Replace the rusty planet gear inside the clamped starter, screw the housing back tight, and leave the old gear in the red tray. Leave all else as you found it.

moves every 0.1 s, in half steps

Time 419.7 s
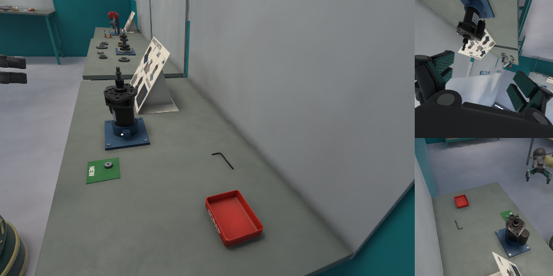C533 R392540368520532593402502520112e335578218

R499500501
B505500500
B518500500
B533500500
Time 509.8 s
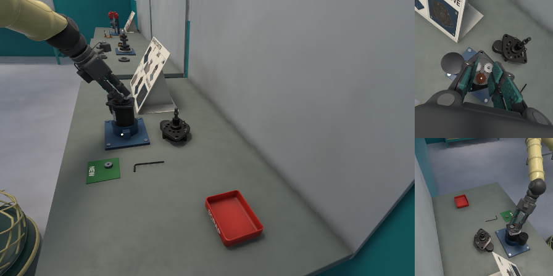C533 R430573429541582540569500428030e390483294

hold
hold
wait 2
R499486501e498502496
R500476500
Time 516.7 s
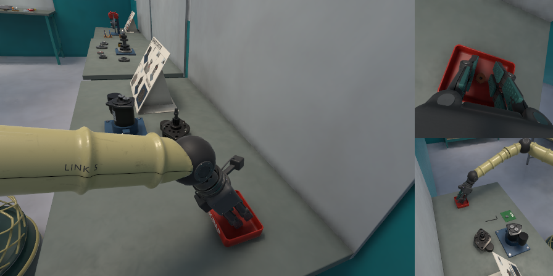C533 R528606339552582524541500409034e396523271

hold
hold
R499474501500500500505
R492452503500498500500
R466446518500494500500
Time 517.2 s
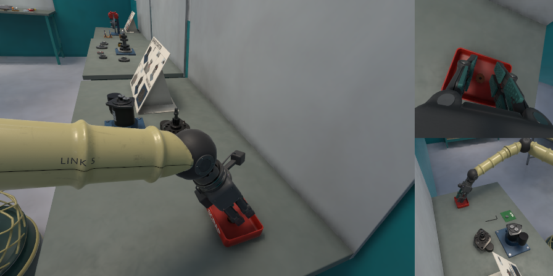C533 R528601339552582524542500409039e395522270

R437454532500492500497e469488462
R415464542500490500500e463494454
R404476545499488501500e462500453
R401484548499486501500e465506455
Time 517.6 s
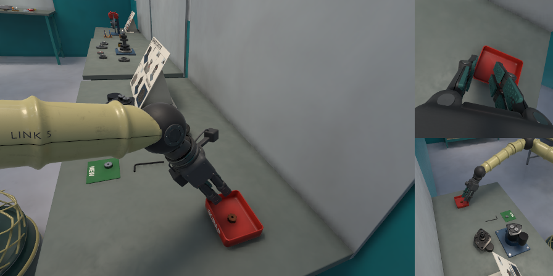C533 R514594345551582527547500412036e387520261

R401490548500486500500e468510458
R401494546501488501500e469516459
R401496546500488503500
R401498548500488503500
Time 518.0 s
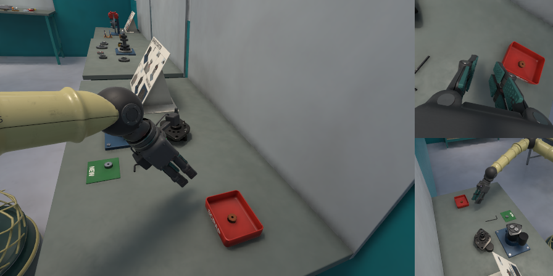C533 R492591355548582531555500416036e381522252

R400500550500488500500
R397502550500488500500e480522474
R397504547500488503500e483522477
R399508547500488503500e488516484
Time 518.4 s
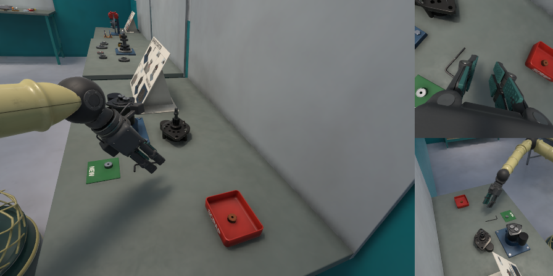C533 R470591366546582535562499421036e376526247

R401510548501488501500e491512489
R402514547499488501500e495508493
R404518545499488501500
R417522539501490501500
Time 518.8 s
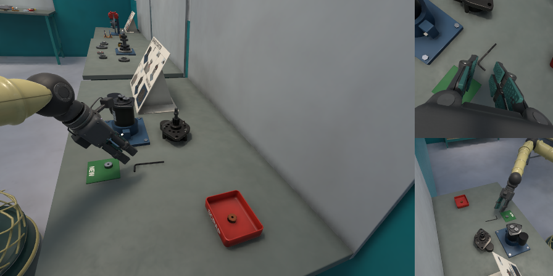C533 R446594377542582539569499428036e375528245

R431524532501492501500
R453526523
R475524513
R489516506
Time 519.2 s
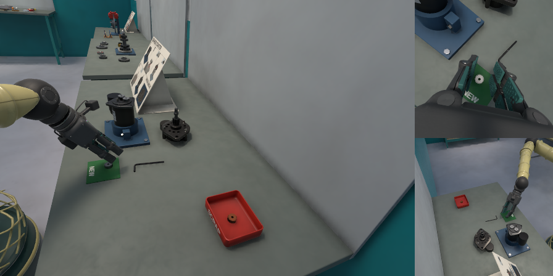C533 R436600382540582541571500430036e376527246

R496504502
hold
hold
hold
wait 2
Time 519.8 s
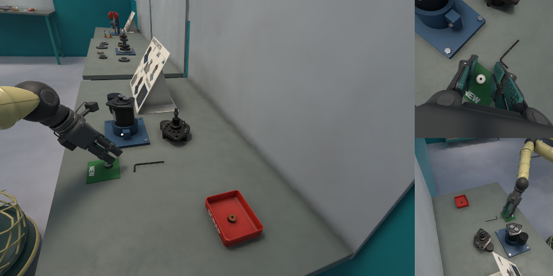C533 R435600382540582541571500430036e376528246

hold
hold
R500502500
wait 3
R500508500
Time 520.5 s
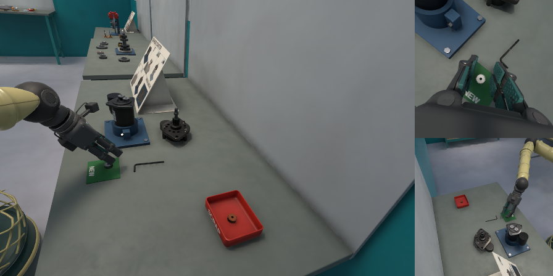C533 R436601382540582541571500430036e376528246

R500518497
R500520497
R499516499
R500512500
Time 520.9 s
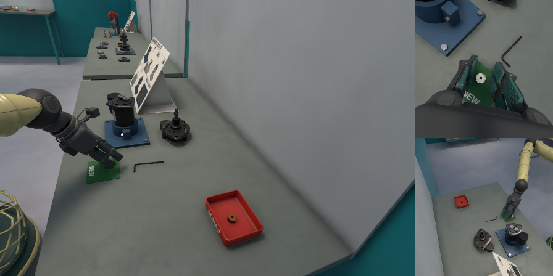C533 R436604381540582541571500430036e377529246

R500510500
R500506500
R499502501
hold
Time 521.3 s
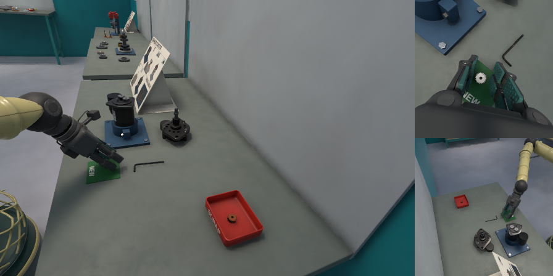C533 R436606381540582541571500430036e377529247

hold
R500500500500500500464
hold
hold
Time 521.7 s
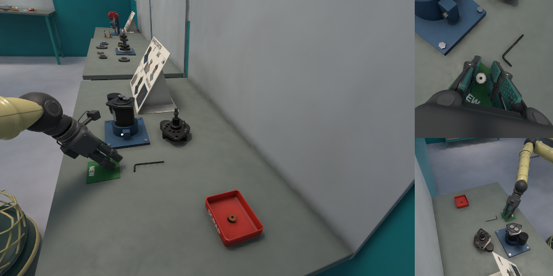C533 R436606381540582541571500430021e377529247

hold
hold
hold
R499474504
R498446511
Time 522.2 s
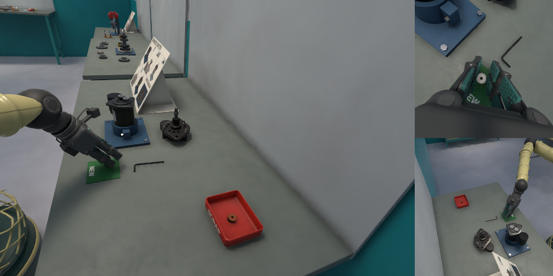C533 R436605381540582541571500430021e377528246

R496420526
R494408543e510438531
R492406560499502499500e520420550
R490412571e524410564
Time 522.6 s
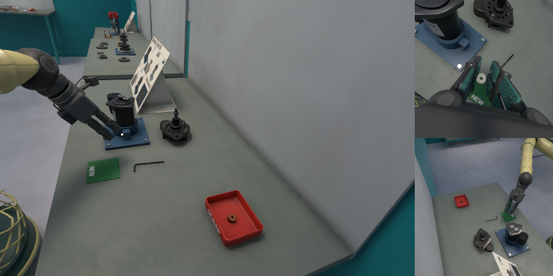C533 R434584392541582540571500429021e379516253

R491416583500502500500e523404577
R490424590e522408584
R488434599e524414593
R489446603501502499500e523422598
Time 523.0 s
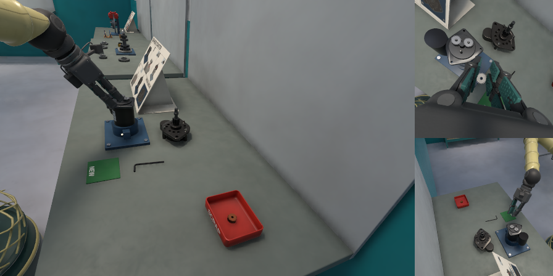C533 R432568412541582540570500429021e384495272

R489464597
R489482584
R493504556
R496518529
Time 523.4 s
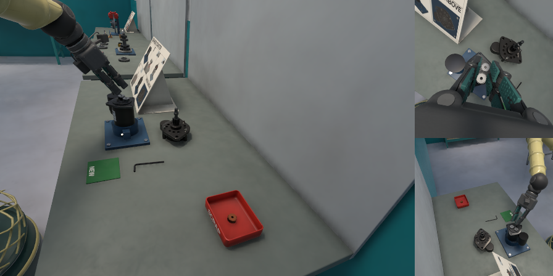C533 R430566428541582540570500428021e388483290

R499516510
hold
hold
hold
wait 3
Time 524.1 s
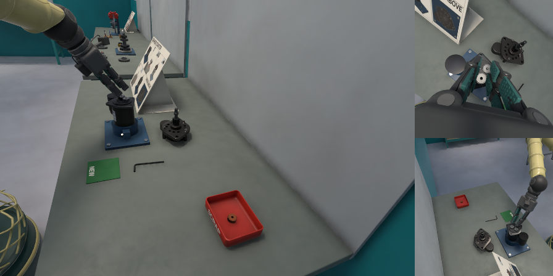C533 R430568429541582540570500428021e389484292

R497504500500502500500
R499510499
hold
hold
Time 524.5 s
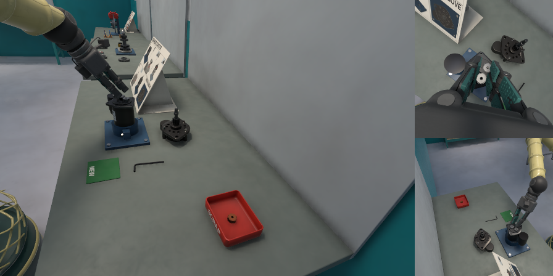C533 R430569428541582540569500428021e389484292

hold
hold
R499502501
R500506500
R500508500e506508500
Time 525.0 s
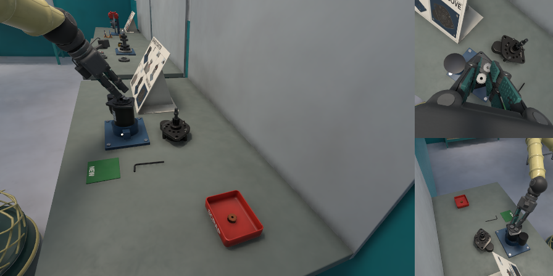C533 R430570428541582540569500428021e389484292

R499508501e506508500
R499510501
R499512501
R499512499
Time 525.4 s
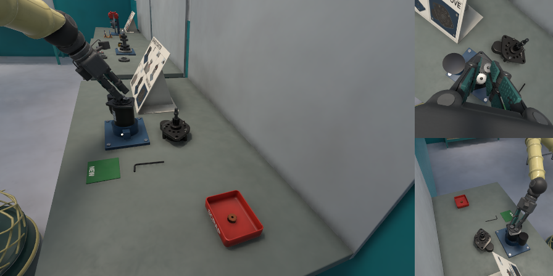C533 R430571429542582540569500428021e390485293

R499508499
R496508499
R496508499
R497508497
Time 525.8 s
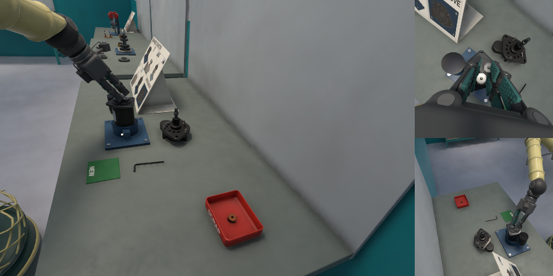C533 R430572429542581540569500428021e390485293

hold
hold
R500498500500500500500
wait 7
R499500501500500500515
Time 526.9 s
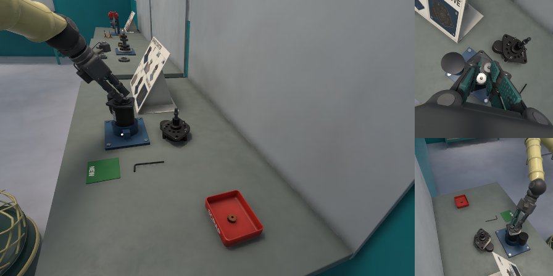C533 R430573429542581540569500428021e390485293

R499500501500500500511
hold
hold
hold
hold
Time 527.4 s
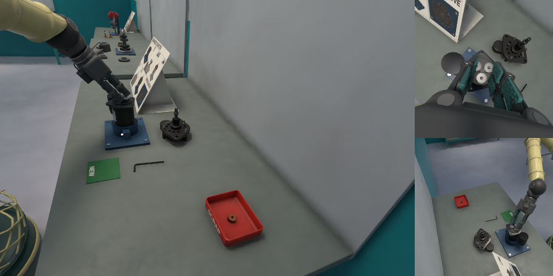C533 R430573429542581540569500428032e390485293

R501480499499500501514
R508460497497502500500
R538460493499504499500
R570472490500504500500e504510496
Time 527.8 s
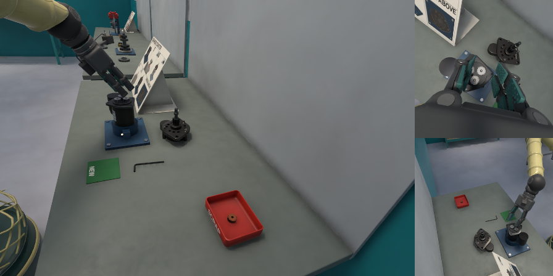C533 R436566428543582539568500426046e389483292

R594492487500506503500e514522499
R603506487500506500500e519522509
R603516492500506497500e522522517
R596524497501506499500e525522523
